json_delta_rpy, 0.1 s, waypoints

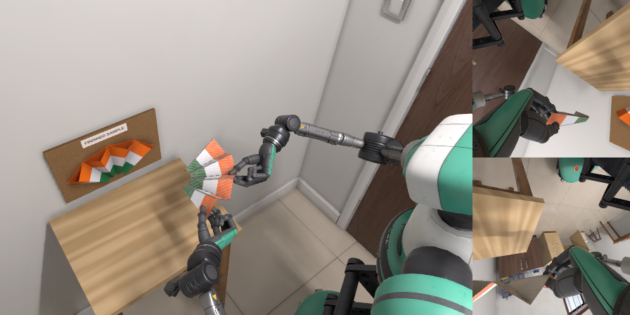R 545 -47 226, 63 78 3, -52 45 -73, 0, tips 14 40 124, 24 49 125, 6 50 125, -10 43 56, -22 42 51. L 545 99 237, 68 -73 7, 50 53 68, 8, tips 15 -35 124, 23 -58 125, 6 -58 125, -10 -40 66, -22 -39 60. Base. Camera 292 558 1002, 26 -63 -73, -90 -44 6

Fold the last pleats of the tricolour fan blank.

{"right": {"thumb": {"thumb_x": 0.6, "thumb_y": 31.5, "thumb_z": -16.0}, "index": {"index_x": -3.6, "index_y": -11.3, "index_z": -5.2}, "middle": {"middle_x": -1.3, "middle_y": -16.4, "middle_z": -10.0}, "ring": {"ring_x": 0.6, "ring_y": -1.3, "ring_z": 0.4}, "little": {"little_x": 0.7, "little_y": -0.8, "little_z": 0.4}}, "left": {"position": {"x": -0.5, "y": -5.1, "z": 4.8}, "rotation": {"roll": -3.3, "pitch": -2.8, "yaw": -0.4}, "grip": 0.00, "thumb": {"thumb_x": 1.0, "thumb_y": -9.9, "thumb_z": -2.9}, "index": {"index_x": -0.9, "index_y": 4.9, "index_z": -2.0}, "middle": {"middle_x": 0.0, "middle_y": 4.9, "middle_z": -2.0}, "ring": {"ring_x": 0.0, "ring_y": 0.0, "ring_z": -2.0}, "little": {"little_x": 1.0, "little_y": 0.0, "little_z": -2.0}}, "base": {"forward": 0.1, "left": -0.8, "turn_left": 0.0}}
